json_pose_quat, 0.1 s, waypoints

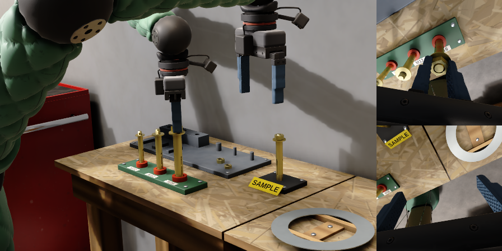R 620 -418 249, 0 0 -100, 0 -100 0, 110. L 554 -161 135, 1 0 -100, -42 -91 0, 23. Camera -20 -1440 506, 41 87 -26, 90 -44 -5
{"right": {"position": [0.620, -0.418, 0.249], "rotation": [0.001, -1.000, 0.000, 0.001], "gripper": 0.110}, "left": {"position": [0.554, -0.161, 0.135], "rotation": [0.000, 0.976, -0.217, 0.004], "gripper": 0.023}}

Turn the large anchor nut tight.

{"right": {"position": [0.620, -0.418, 0.250], "rotation": [0.000, -1.000, 0.000, 0.001]}, "left": {"position": [0.554, -0.160, 0.130], "rotation": [0.000, 0.795, -0.607, -0.002], "gripper": 0.000}}
